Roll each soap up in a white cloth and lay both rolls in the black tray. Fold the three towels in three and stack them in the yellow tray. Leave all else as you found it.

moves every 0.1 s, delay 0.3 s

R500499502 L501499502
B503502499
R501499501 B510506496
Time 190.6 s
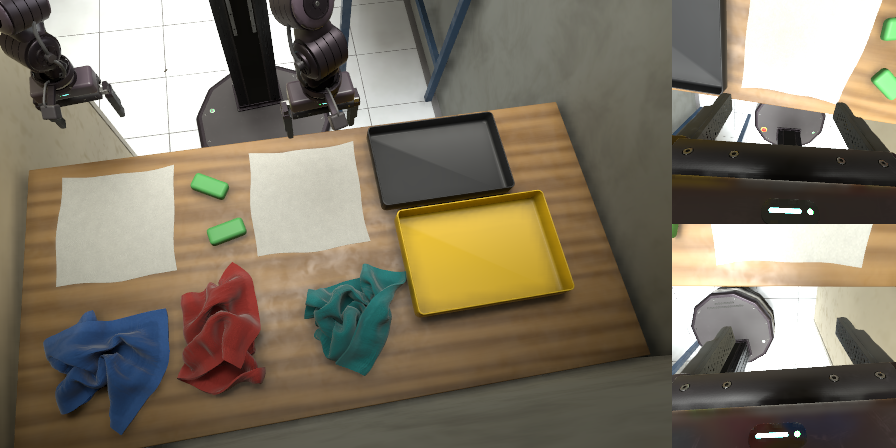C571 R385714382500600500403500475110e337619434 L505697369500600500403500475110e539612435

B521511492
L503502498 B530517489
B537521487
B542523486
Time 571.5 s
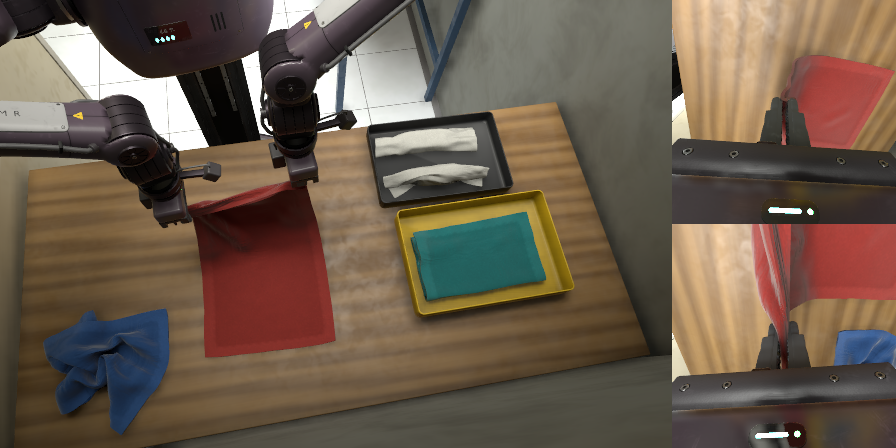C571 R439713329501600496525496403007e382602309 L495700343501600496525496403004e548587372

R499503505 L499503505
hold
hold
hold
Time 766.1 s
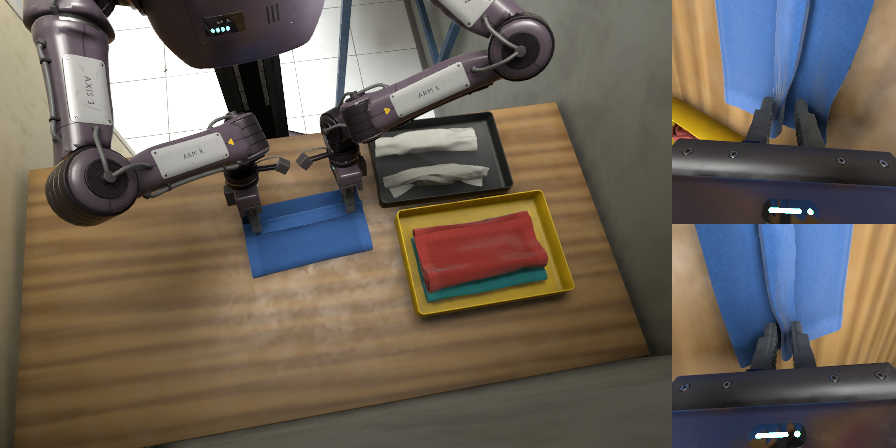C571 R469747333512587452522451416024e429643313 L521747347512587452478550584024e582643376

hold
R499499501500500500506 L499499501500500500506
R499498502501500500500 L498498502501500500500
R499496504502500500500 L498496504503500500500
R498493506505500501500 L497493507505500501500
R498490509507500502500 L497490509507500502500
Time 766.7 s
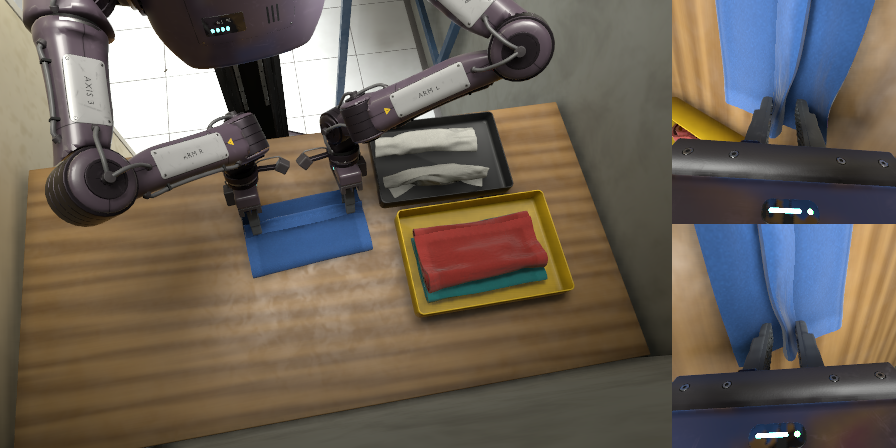C571 R469747333512587452522451416024e429642313 L521747347512587452478549584024e582643376

R500487510508501502500 L499487508508501502500
R504485508509501502500 L502485506509501502500
R509483504510501502500 L506482502510501502500
R515481501510502502500 L511480497510502502500
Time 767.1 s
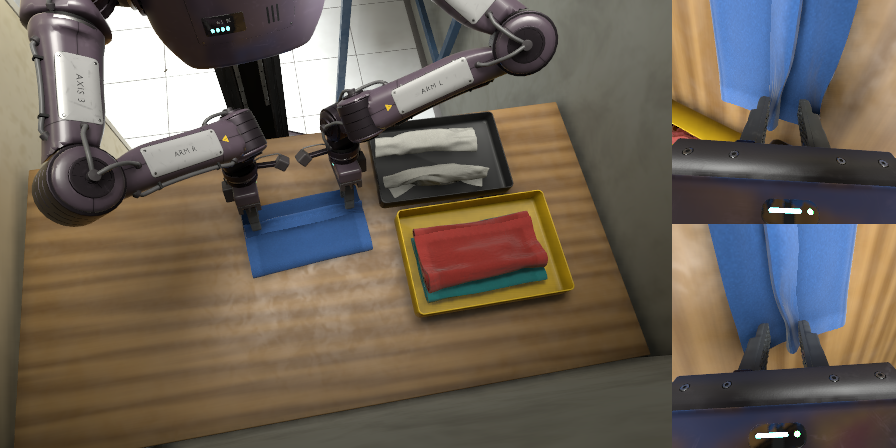C571 R469742337510592461523460411030e425638312 L521743350510592461477540589030e585645380

R520479499510503502500e500483499 L514479492510502502500
R524478496509503502500 L516478489509503501500
R525480493508503501500 L517480486508503501500
R524483490508503501500 L518483484508503501500
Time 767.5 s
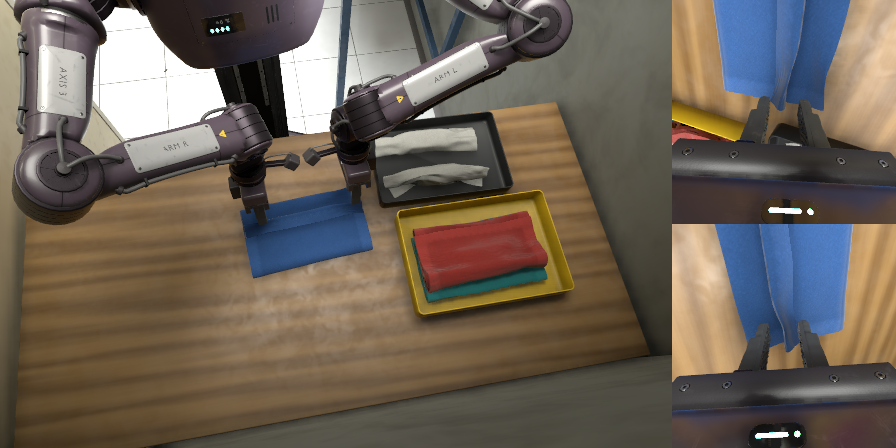C571 R476734337506597476521475406030e423631311 L525734349506597476479525594030e588638383

R524486486506503501500 L519486480507503501500
R524490483505504501500 L520489475505504501500
R524493480504504501500 L522493472504504501500
R524494477504504500500 L522495471504504500500
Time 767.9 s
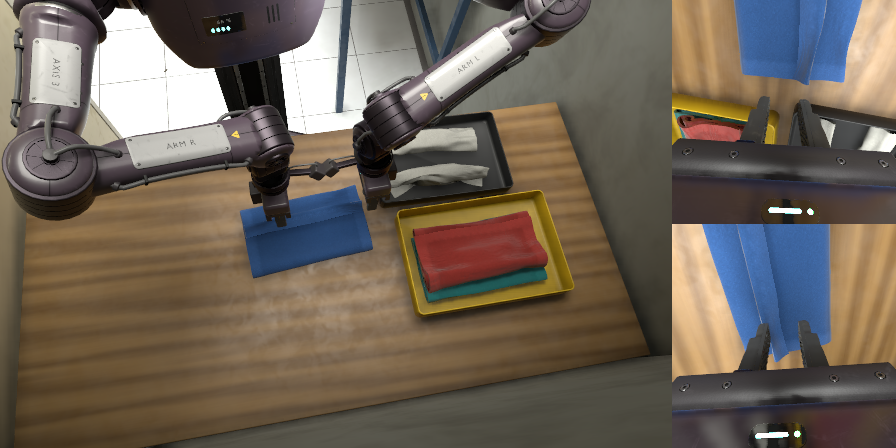C571 R487727332504599487517486402030e425627311 L534727341504599487483513598030e590631385

R524495477503504500500 L522495470503504500500
R522495477503504500500e518497504 L522494470503503500500e494493487
R523495478503504500500 L522494471503503500500e491493484
R523495478503503500500 L521494471503504501500e490495483
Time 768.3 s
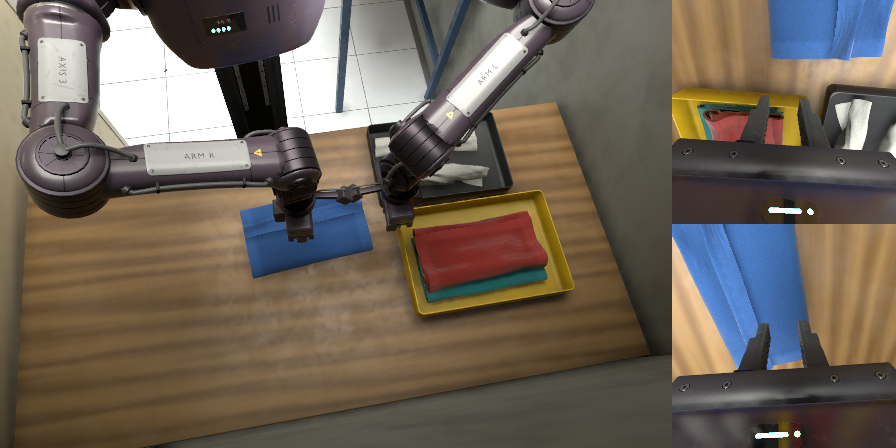C571 R498724322502600493511493401030e431627312 L544724328502600493489507599030e589629383

R521495481503503501500 L519496474503504501500
R517496484502503501500 L516497478502503500500
R511497489501502500500 L511497485501502500500
R506498493e510496504 L506497491
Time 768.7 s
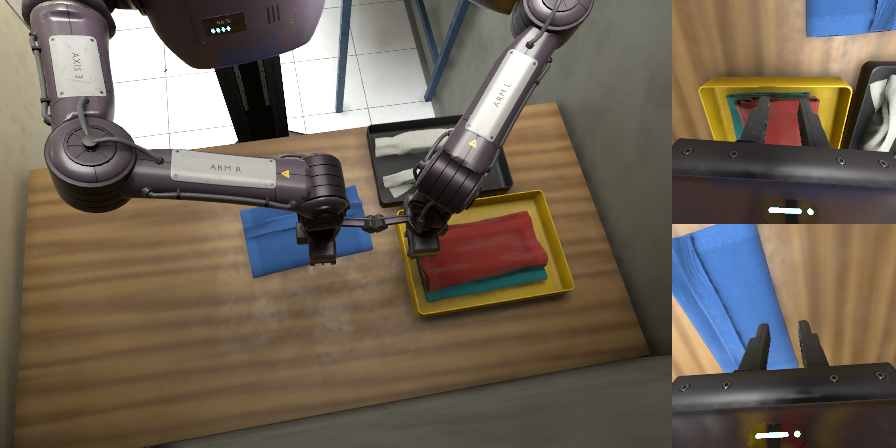C571 R508722312500600498505498400030e439626314 L553722314500600499495501600030e585627377

R502498497500501500500 L502497497
L500498500
hold
hold
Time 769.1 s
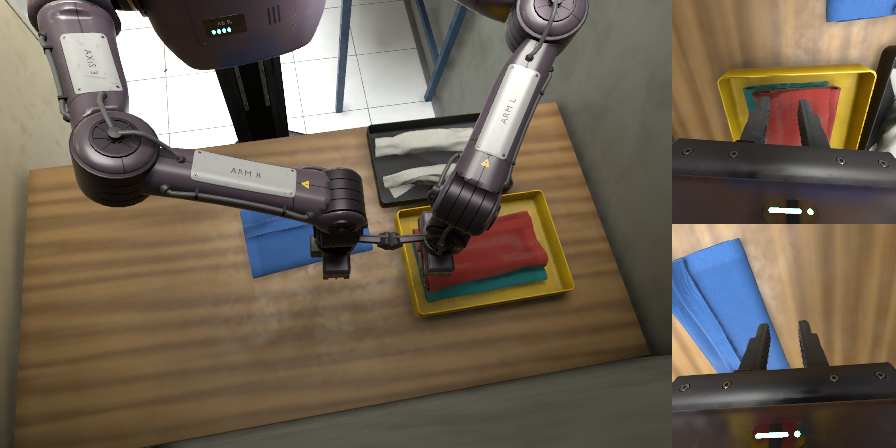C571 R512721308500600500503500400030e444624316 L557721309500600500497500600030e583627374

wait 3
R498499501
hold
hold
B500501501
B503507504
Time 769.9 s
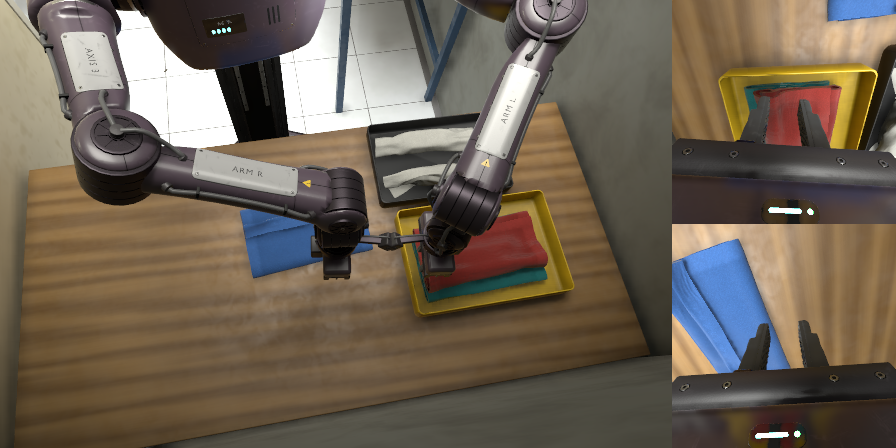C571 R512721308500600499503499400030e444624316 L557721309500600500497500600030e583627374

B508518508
R501500501 B514530514
B518540519
B521547523
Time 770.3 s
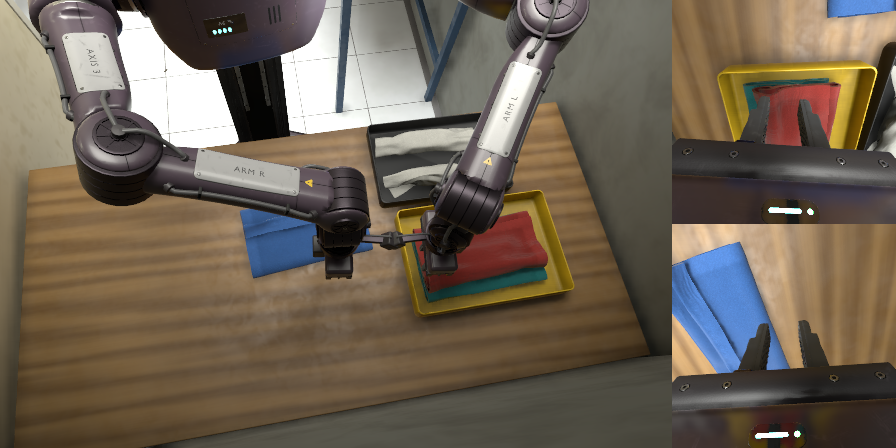C571 R516721308501600499504499400030e449624315 L561721310501600500495500600030e587627375

B523550525
B522550524
B520547522
B517540519
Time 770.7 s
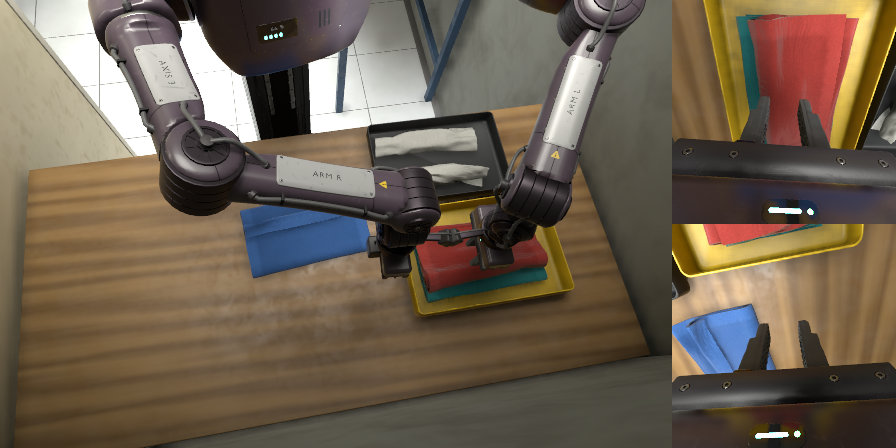C571 R547722309500600500511500401030e478625312 L591722314500600500489500599030e612627381

B514529515
B509518509
hold
hold
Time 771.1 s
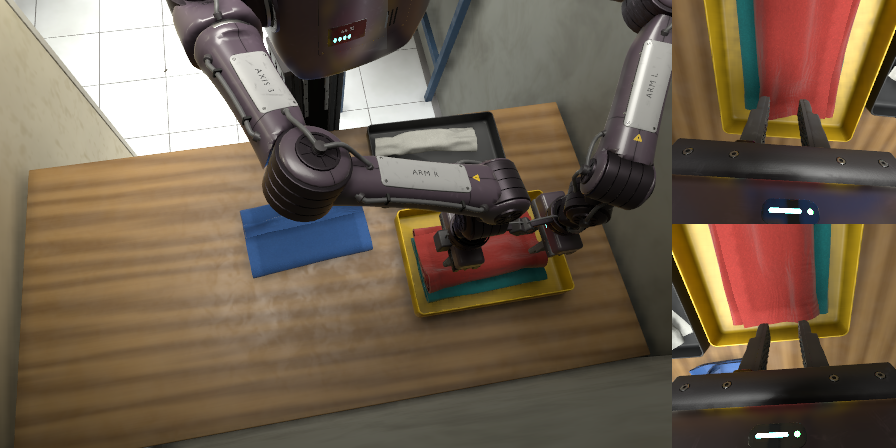C571 R573721313499600499517499401030e503624311 L617722321500600499483500598030e633626388

hold
hold
hold
hold
